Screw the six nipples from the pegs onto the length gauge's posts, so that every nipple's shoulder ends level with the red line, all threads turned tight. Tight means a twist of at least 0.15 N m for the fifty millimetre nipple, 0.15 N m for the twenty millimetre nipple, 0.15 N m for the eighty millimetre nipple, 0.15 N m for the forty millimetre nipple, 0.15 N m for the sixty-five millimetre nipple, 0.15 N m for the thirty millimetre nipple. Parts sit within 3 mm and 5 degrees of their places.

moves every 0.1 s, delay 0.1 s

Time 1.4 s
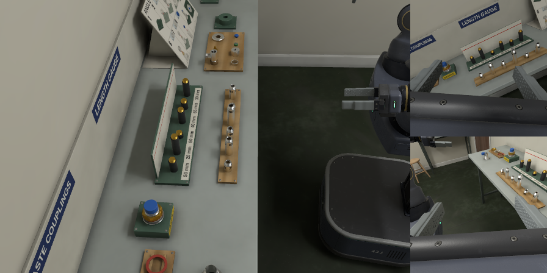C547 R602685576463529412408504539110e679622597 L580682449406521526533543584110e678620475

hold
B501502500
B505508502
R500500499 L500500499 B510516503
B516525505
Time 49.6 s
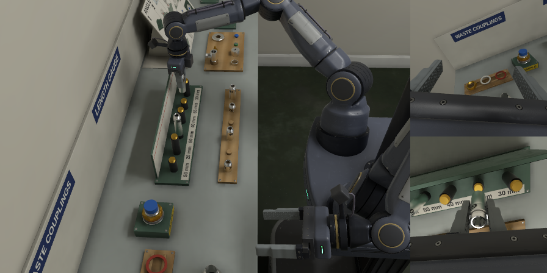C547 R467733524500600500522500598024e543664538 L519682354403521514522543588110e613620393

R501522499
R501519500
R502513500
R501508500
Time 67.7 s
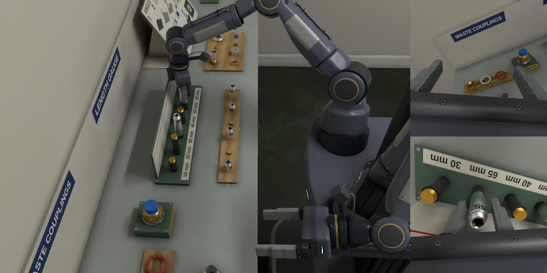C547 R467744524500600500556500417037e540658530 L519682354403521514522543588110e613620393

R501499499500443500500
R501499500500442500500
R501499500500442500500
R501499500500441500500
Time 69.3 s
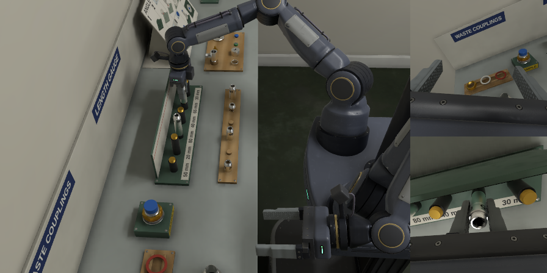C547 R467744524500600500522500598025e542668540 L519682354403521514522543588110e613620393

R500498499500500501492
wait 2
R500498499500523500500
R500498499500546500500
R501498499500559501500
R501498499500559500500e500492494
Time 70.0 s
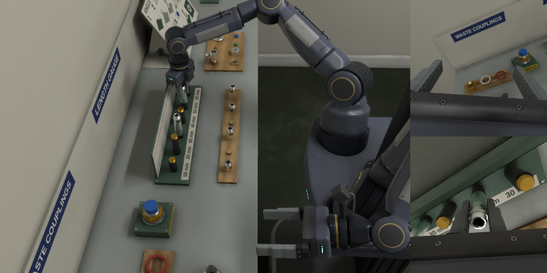C547 R467744524500600500575500566025e542666538 L519682354403521514522543588110e613620393

R501498499500559500500
R501498499500557500500
R501498499500558500500
R501498499500558500500e498494493
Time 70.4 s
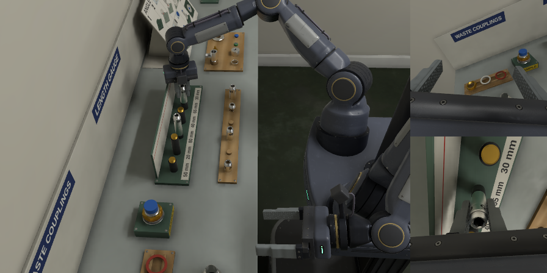C547 R467744524500600500600500500024e541662535 L519682354403521514522543588110e613620393

R501498499500559500500
R501498499500559500500
R501498499500559500500
R501498499500558500500
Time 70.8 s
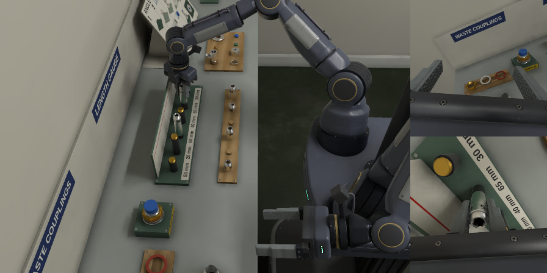C547 R467744524500600500567500425024e540659531 L519682354403521514522543588110e613620393

R501498499500559500500e498494492
R502498499500558500500
R502498499500558500500
R502498499500558500500
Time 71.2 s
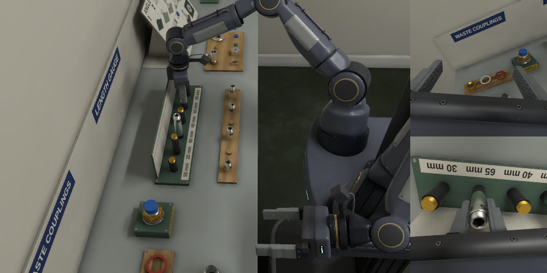C547 R467744524500600500490500401024e540656528 L519682354403521514522543588110e613620393

R502498499500559500500
R502498499500559500500
R502498498500559500500e497496491
R501498498500558500500
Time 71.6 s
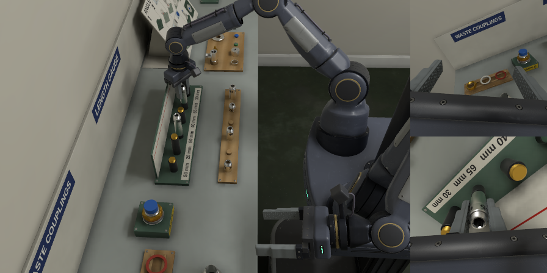C547 R467744524500600500413500450024e539653523 L519682354403521514522543588110e613620393

R501498498500558500500
R501498498500559500500
R501498498500559500500
R501498498500559500500
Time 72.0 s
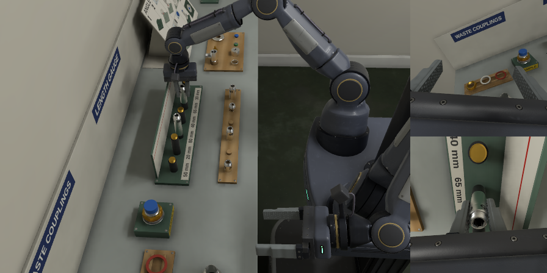C547 R467744524500600500405500531024e537651518 L519682354403521514522543588110e613620393

R501498498500558500500
R501498498500555500513e497497490
R501498498500537500500
R501498498500513500500
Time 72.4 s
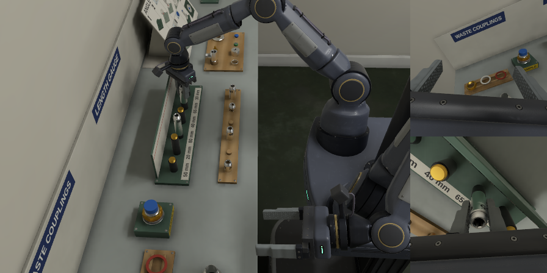C547 R467744524500600500441500580024e536650514 L519682354403521514522543588110e613620393

R501498498500481500500
R501499500500456500500
R501500501500443500500
R501500501500441500500
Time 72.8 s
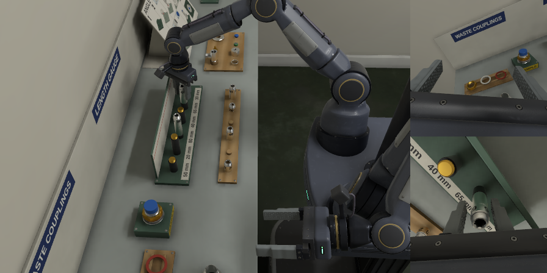C547 R467744524500600500410500543037e537651517 L519682354403521514522543588110e613620393

R501500500500442500500
R501499500500442500500
R501499500500442500500e503507515
R501499500500442500500
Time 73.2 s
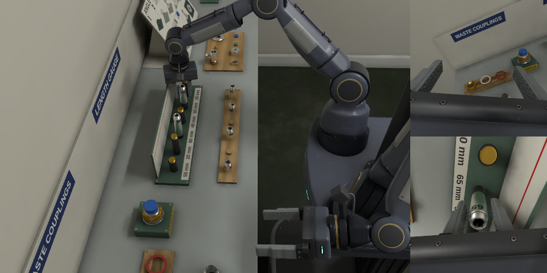C547 R467744524500600500408500462037e538653522 L519682354403521514522543588110e613620393

R501500500500442500500
R501499499500441500500
R501499499500443500500
R501499500500443500500
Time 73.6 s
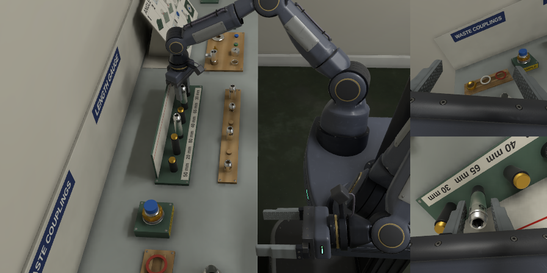C547 R467744524500600500476500403037e539655526 L519682354403521514522543588110e613620393

R501499500500441500500e501509512
R501499500500442500500
R501499499500442500500
R501500499500442500500
